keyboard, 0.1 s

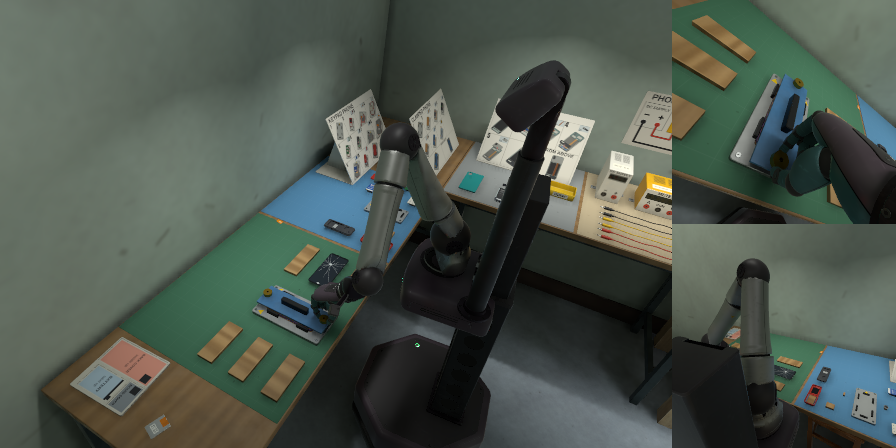R 15 962 793, 0 100 -1, -82 1 57, 10, tips 15 29 124, 15 64 125, 7 45 63, -10 43 56, -22 42 51. Base. Camera 1012, 3 62 79, 100 -5 0

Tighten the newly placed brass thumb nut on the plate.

> e11 x10
